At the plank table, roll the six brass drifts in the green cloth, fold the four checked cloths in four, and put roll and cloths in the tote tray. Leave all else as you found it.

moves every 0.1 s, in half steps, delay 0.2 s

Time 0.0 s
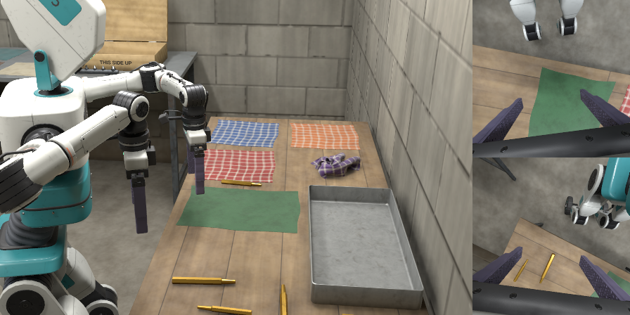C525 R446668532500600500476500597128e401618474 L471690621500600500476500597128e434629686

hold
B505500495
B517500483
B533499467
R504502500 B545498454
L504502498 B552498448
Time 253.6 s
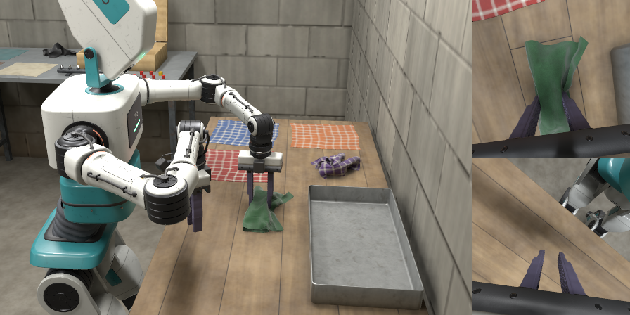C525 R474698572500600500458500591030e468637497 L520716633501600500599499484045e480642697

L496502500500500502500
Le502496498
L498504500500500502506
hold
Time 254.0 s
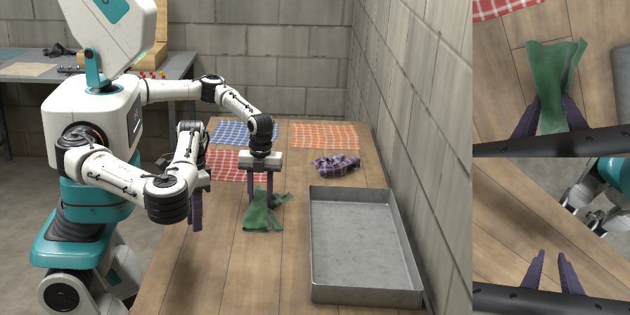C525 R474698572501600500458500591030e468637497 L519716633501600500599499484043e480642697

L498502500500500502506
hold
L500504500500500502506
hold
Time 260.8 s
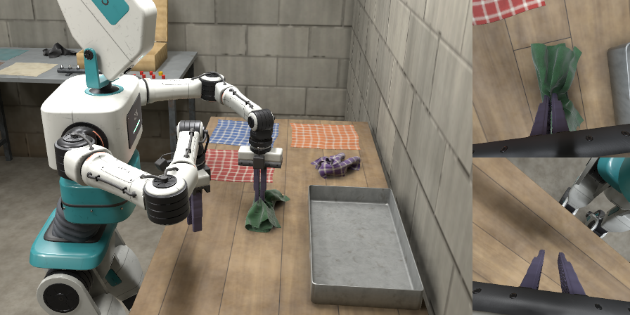C525 R474698572501600500458500591030e468637497 L519713633500600500599500484003e480640697

hold
hold
hold
L498502500
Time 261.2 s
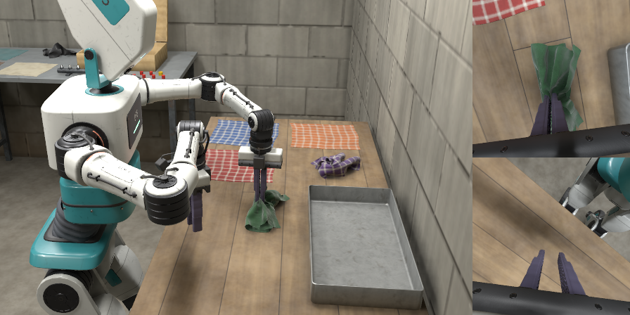C525 R474698572501600500458500591030e468637497 L519713633500600500599500484003e480640697

L498498500
L498494500
L500492500
L500492500
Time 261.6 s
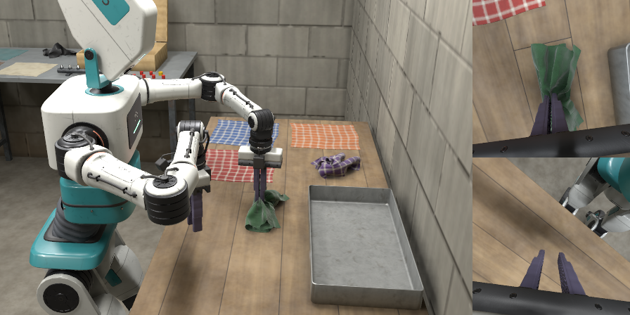C525 R474698572501600500458500591030e468637497 L519713633500600500599500484003e480640697

L502492500
L502494500
L500496500
hold
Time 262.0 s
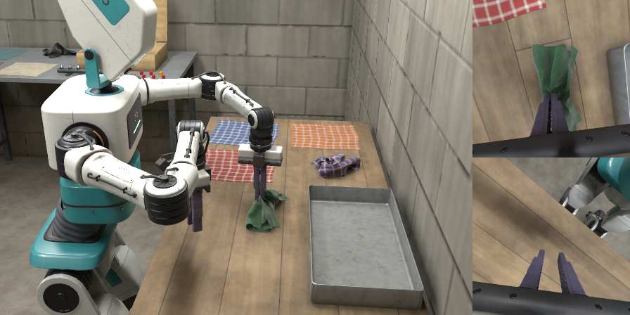C525 R474698572501600500458500591030e468637497 L519711633500600500599500484003e480639697

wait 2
L502498500
L504494500
L506492499
L506492499
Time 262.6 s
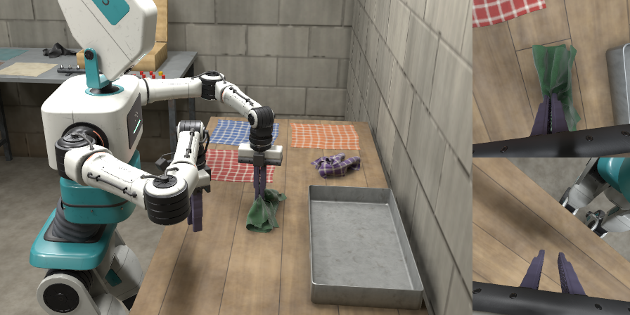C525 R474698572501600500458500591030e468637497 L519711633500600500599500484003e480639697

L506492499
L504492500
hold
hold
